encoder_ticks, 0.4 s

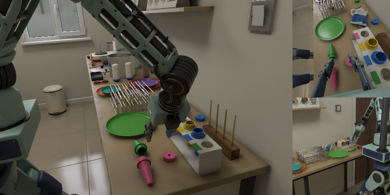R joints 45 43 18 97 21 59 -132, 482 -114 107, 3 56 -83, 100 -2 1, 57. Torso joints 359. Base. Camera 284 -669 466, 26 89 -37, 95 -30 -5
2557,2541,2257,3152,2282,2721,550,57,359,0,0,2048

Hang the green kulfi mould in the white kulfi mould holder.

2566,2493,2253,3288,2271,2614,527,57,359,0,0,2048
